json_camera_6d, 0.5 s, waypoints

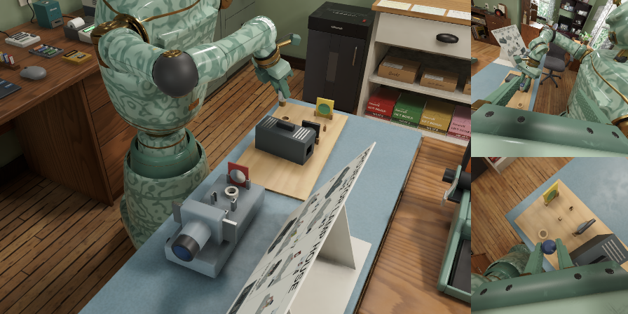R 133 -186 1213, 37 57 74, 56 49 -66, 25. L 135 -495 1250, -48 75 -46, -87 -32 38, 110. Base. Camera 737, -1 -79 -62
{"right": {"position": [0.133, -0.186, 1.213], "rotation": [0.740, -0.659, 0.136, 0.562, 0.494, -0.664], "gripper": 0.025}, "left": {"position": [0.135, -0.495, 1.250], "rotation": [-0.135, -0.579, -0.804, -0.869, -0.320, 0.377], "gripper": 0.110}, "base": [0.000, 0.000, 0.000]}

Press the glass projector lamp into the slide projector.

{"right": {"position": [0.057, -0.128, 1.042], "rotation": [0.804, -0.592, 0.055, 0.448, 0.543, -0.710], "gripper": 0.020}, "left": {"position": [0.135, -0.494, 1.249], "rotation": [-0.136, -0.578, -0.804, -0.869, -0.320, 0.377], "gripper": 0.110}, "base": [0.000, 0.000, 0.000]}
